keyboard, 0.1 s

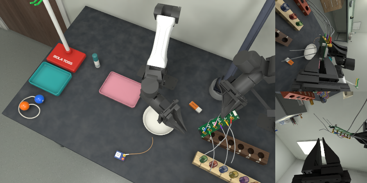R 156 838 250, 70 6 -71, 72 -9 69, 10. L 293 788 287, -67 57 -48, -65 -76 0, 4. Camera 1048, -1 90 44, 100 1 0

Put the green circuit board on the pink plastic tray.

R> a2 f1 w1 i3 e1 l2 L> a1 w1 e1 l1 x4
